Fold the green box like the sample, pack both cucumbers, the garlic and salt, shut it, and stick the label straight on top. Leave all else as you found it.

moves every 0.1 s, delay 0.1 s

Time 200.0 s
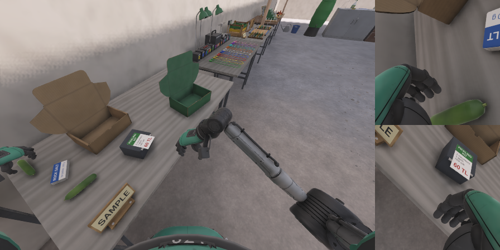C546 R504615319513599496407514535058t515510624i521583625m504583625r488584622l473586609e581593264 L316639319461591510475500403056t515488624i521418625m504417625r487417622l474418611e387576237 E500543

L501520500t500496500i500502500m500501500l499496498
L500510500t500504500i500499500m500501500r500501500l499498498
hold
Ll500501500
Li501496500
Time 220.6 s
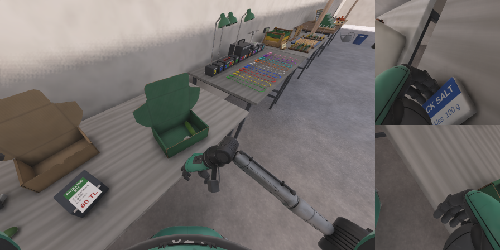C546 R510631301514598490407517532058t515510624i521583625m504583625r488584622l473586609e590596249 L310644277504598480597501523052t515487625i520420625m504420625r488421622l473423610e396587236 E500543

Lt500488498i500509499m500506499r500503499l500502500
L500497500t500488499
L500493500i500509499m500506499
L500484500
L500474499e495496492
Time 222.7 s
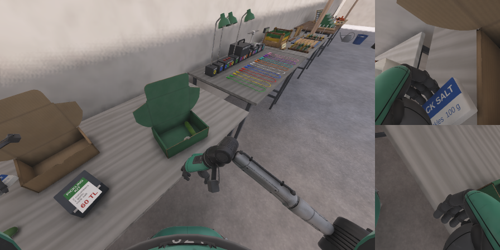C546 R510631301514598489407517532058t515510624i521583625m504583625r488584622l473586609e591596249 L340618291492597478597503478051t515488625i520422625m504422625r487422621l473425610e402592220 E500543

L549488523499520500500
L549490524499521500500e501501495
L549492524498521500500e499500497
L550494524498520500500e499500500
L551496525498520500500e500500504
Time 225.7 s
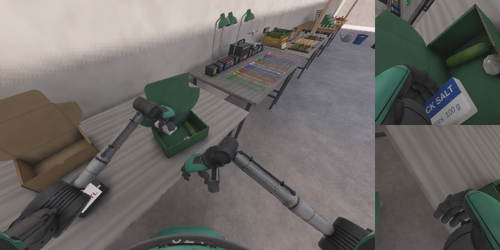C546 R510631301514598490407517532058t515510624i521583625m504583625r488584622l473586609e590596249 L480617365481597516431499427051t515488625i520422625m504422625r487422621l473425610e427589273 E500543

L526514527499516497500
L521528521499513497500
L512541511e511497507
L504544505500503499500e502499502
L498544500
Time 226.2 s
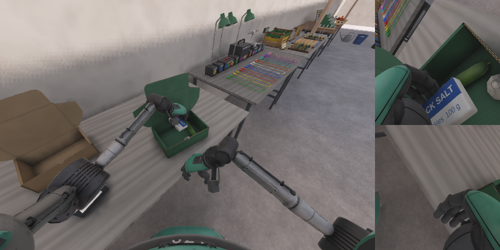C546 R509631301514598489407517532058t515510624i521583625m504583625r488584622l473586609e590596249 L489628373487598516419499441051t515488625i520422625m504422625r487422621l473425610e435585280 E500543

L498538500
L500529499
L500520499
L500510499
hold
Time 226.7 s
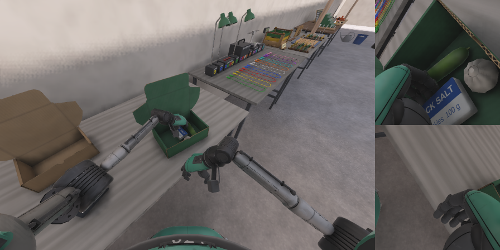C546 R509631301514598490407517532058t515510624i521583625m504583625r488584622l473586609e590596249 L489644373488598517419500442051t515488625i520422625m504422625r487422621l473425610e437586279 E500543

hold
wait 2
L500498500t499490499i500505500m501503500r500501500
L500495500t500496500i500502500m500501500
L499484500t500501500i500499500m500499500r500499500l500499500
L499471500t500501500i500499500r500499500l500498500
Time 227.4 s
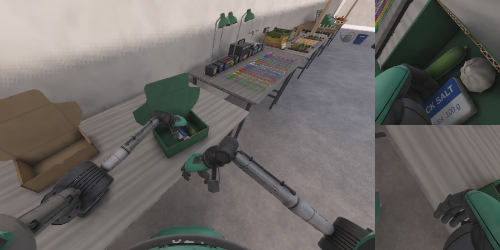C546 R510631301514598489407517532058t515510624i521583625m504583625r488584622l473586609e590596249 L489643373488598517419500441052t515489625i520421625m504421625r487422621l473425610e436586279 E500543

L500457500t500502500i500498500m500498500r500498500l500497500
L499448499500499500500t500502500i500498500m500497500r500497500l500497500
L492448493499497500500t500505500i500494500m500494500r500493500l500492500
L483456484498495500500t500505500i500493500m500492500r500492500l500490500
L471473473497493500500
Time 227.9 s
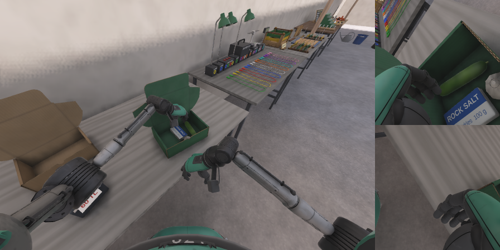C546 R509631301514598489407517532058t515510624i521583625m504583625r488584622l473586609e590596249 L486621372488598516420500440062t515493625i520416625m504416625r487416621l473417610e429584279 E500543

L463489465496491501500t500501500m500497500r500497500
L458498461495489501500l500497499
L457500460495489501500r500499500
L456500461496489500500
L456501462496489500500
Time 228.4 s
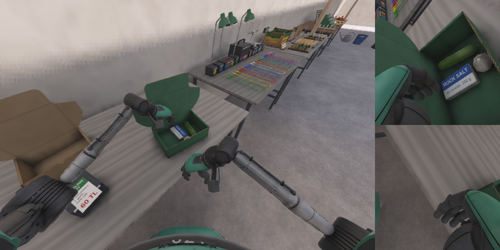C546 R510631301514598489407517532058t515510624i521583625m504583625r488584622l473586609e590596249 L468615354484598509431496427068t515495625i521413625m504412625r487411621l472410609e411588264 E500543

L454501464495489501500
L453501465495489501500
L451502467495488501500
L450502469495488500500
L448503472495488501500
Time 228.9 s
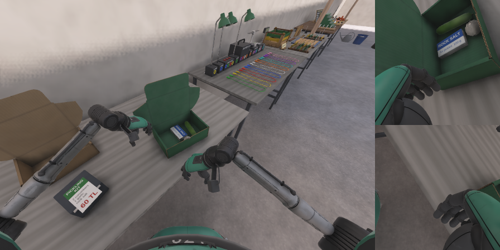C546 R510631301514598489407517532058t515510624i521583625m504583625r488584622l473586609e590596249 L445615336483599499447490416068t515495625i521412625m504412625r487411621l472409609e395583245 E500543

L447503475495488501500
L446503477496488501500
L445503477496488501500
L446504476497488502500e488484465
L447504476497487502500
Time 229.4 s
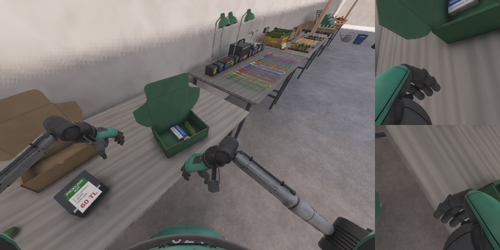C546 R510631301514598489407517532058t515510624i521583625m504583625r488584622l473586609e591596249 L415616322483598489467484407068t515495625i521412625m504412625r487411621l472409609e384573227 E500543

L448505474498487502500
L449505473499486503500
L450506470499486504500
L450506469499486504500
L451506467500486505500
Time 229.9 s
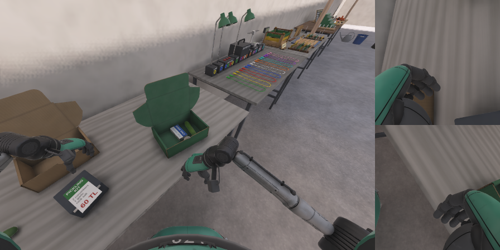C546 R510631301514598489407517532058t515510624i521583625m504583625r488584622l473586609e590596249 L392618309483597484488482402068t515495625i521412625m504412625r487411621l472409609e388573209 E500543

L453507465501485505500
L455507462501484506500
L457507460501484507500
L460507459502484507500
L461507458502484507500
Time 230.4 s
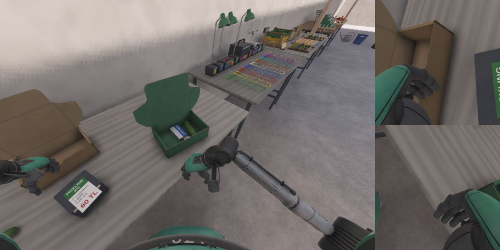C546 R510631301514598489407517532058t515510624i521583625m504583625r488584622l473586609e590596249 L369621291478596481516484402068t515495625i521412625m504412625r487411621l472409609e398576192 E500543

L463506456502483508500
L464506455502483509500
L465506455502483509500
L466506455502484508500
L466506455503484508500
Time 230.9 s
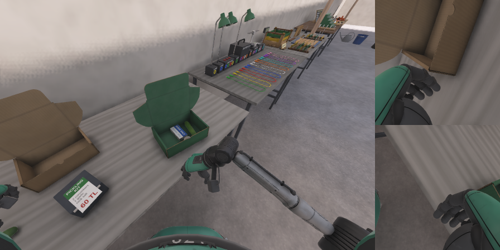C546 R510631301514598489407517532058t515510624i521583625m504583625r488584622l473586609e590596249 L350624269472593478545493411068t515495625i521412625m504412625r487411621l472409609e412577181 E500543

L468506457502484508500
L480504472501489506500
L492502489
hold
hold
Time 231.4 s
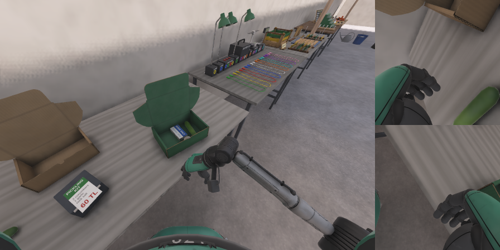C546 R510631301514598490407517532058t515510624i521583625m504583625r488584622l473586609e590596249 L340626254467591475561500421068t515495625i521412625m504412625r487411621l472409609e419579178 E500543

hold
hold
hold
L501499501
hold
hold
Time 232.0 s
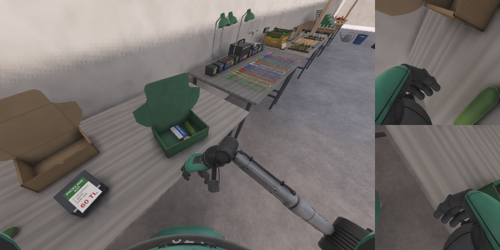C546 R510631301514598490407517532058t515510624i521583625m504583625r488584622l473586609e590596249 L340626254467591475561500420068t515495625i521412625m504412625r487411621l472409609e419579178 E500543

hold
L501516499500499500500t500496500i500505500m500505500r500505500l500507501
L502532499500498500500
L503539499t500496500i501505500m500505500r500505500l500505500
L502534500t500496500m500503500r500503500
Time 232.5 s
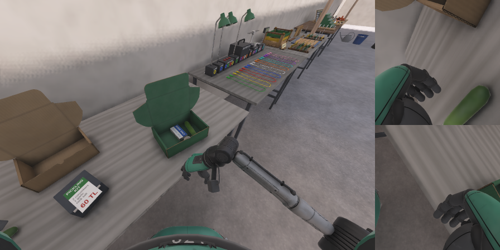C546 R510631301514598490407517532058t515510624i521583625m504583625r488584622l473586609e590596249 L340636254468591474562500422059t515491625i521417625m504417625r487416621l472416609e421583180 E500543

L501527500
L501520500i500502500
L500511500t500494500i499504500m500502500
Lt500499500i500501500m500501500
Li500499500
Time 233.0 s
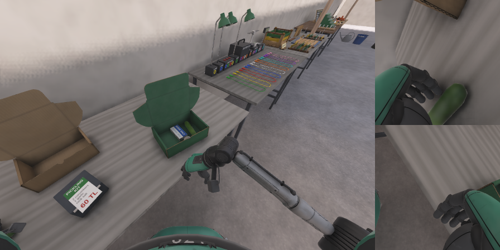C546 R509631301514598490407517532058t515510624i521583625m504583625r488584622l473586609e590596249 L340644254467591475562501422052t515487625i521420625m504419625r487418621l472416609e422585182 E500543

L500502499500499499500m500499500
hold
Li501498501
Lt500495500i501505501m500506500r500506500l500506500
Lt500489500i501511500m500512500r500511500l500512500
Lt500488500i500512500m500512500r500512500l500512500
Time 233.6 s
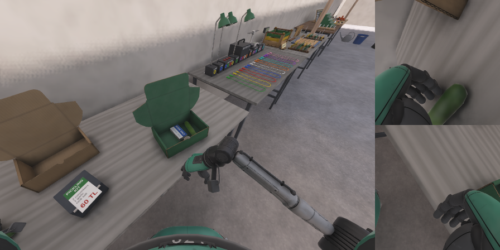C546 R509631301514598490407517532058t515510624i521583625m504583625r488584622l473586609e590596249 L340644255468591475563501422040t515481625i521424626m504427625r487426621l472425609e423586182 E500543

Lt500489500i500513500m500512500r500512500l500512500
Lt500489500i500513500m500511500r500511500
Lt499493500i501508499m500505500r500505500l500505500
Lt499499499i501506499m500502499r500505500l500504500
Lt500494497m500503498r500504500l500505500
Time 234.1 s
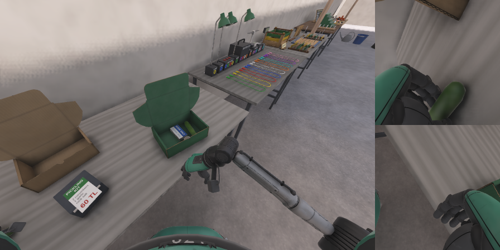C546 R509631301514598490407517532058t515510624i521583625m504583625r488584622l473586609e590596249 L340644255468591475563501422025t515474625i521433626m504435626r487437622l472435609e423586182 E500543

Lt501489496i500507498m500504498r500504500
Lt501485496i500508498m501505498
hold
L501502497t500488497i500509498r500502499
L501499497
